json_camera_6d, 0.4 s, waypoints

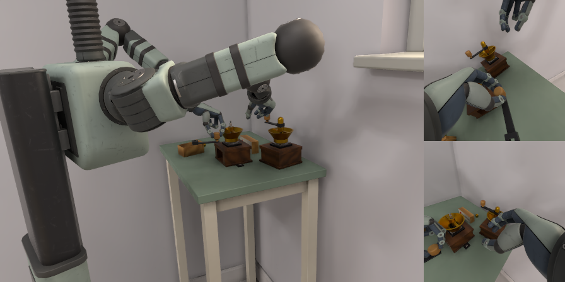R 129 -81 1044, -33 61 72, 81 -21 54, 25, tips 13 21 104, 20 58 105, 5 58 105, -8 34 55. L 15 -23 1134, 21 97 -10, -93 17 -34, 14, tips 13 -25 104, 19 -52 105, 6 -52 105, -8 -35 47. Base. Camera 429, -7 -96 -28
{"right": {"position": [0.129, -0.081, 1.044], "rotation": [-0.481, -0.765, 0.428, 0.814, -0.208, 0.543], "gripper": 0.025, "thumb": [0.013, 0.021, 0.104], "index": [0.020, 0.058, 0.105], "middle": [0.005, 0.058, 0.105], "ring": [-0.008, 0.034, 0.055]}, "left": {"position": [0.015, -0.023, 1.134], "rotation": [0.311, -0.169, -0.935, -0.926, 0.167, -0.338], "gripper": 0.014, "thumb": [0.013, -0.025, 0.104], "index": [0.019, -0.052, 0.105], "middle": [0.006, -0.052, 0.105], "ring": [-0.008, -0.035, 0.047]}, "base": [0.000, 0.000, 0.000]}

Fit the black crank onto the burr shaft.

{"right": {"position": [0.129, -0.081, 1.044], "rotation": [-0.481, -0.765, 0.428, 0.814, -0.208, 0.543], "gripper": 0.025, "thumb": [0.013, 0.021, 0.104], "index": [0.020, 0.058, 0.105], "middle": [0.005, 0.057, 0.105], "ring": [-0.008, 0.033, 0.055]}, "left": {"position": [0.040, -0.048, 1.134], "rotation": [-0.088, -0.119, -0.989, -0.996, 0.046, 0.083], "gripper": 0.000, "thumb": [0.015, -0.043, 0.098], "index": [0.018, -0.042, 0.102], "middle": [0.005, -0.044, 0.101], "ring": [-0.008, -0.036, 0.047]}, "base": [0.000, 0.000, 0.000]}
